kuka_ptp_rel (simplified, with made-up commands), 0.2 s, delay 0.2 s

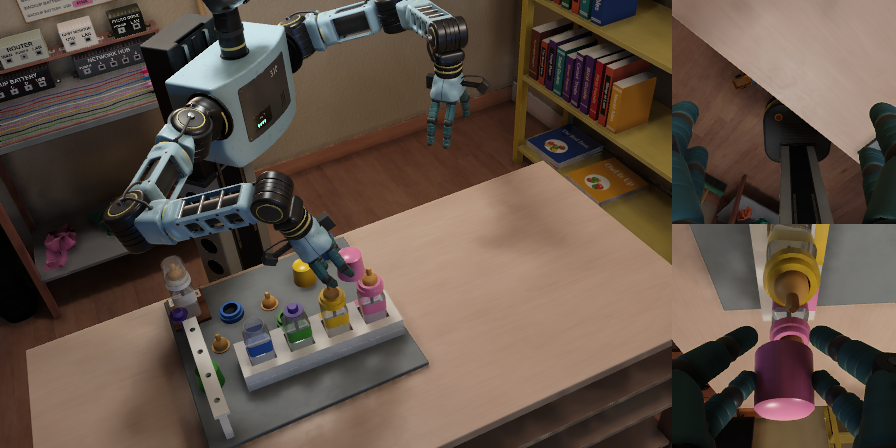R joints 67 80 -50 98 -79 87 61, 488 -383 222, 26 30 -92, -74 68 1, 34, tips 19 -25 131, 19 25 131, -19 27 131, -19 -28 131. L joints 105 21 -89 70 -79 100 -39, 540 91 254, 0 0 -100, 0 -100 0, 112, tips 19 66 131, 19 -66 131, -19 -66 131, -19 66 131. Torso joints 677. Base. Camera 1000 -1157 1107, -41 64 -64, 88 45 -11

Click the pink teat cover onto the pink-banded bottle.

R: PTP_REL {A1 -0.30, A2 -0.10, A3 0.37, A4 -0.04, A5 -0.12, A6 0.11, A7 0.01}
R: GRIP(34.3)
R: SET_middle({middle_x 0.0, middle_y -1.1, middle_z 0.0})
R: SET_ring({ring_x 0.0, ring_y 1.0, ring_z -1.0})
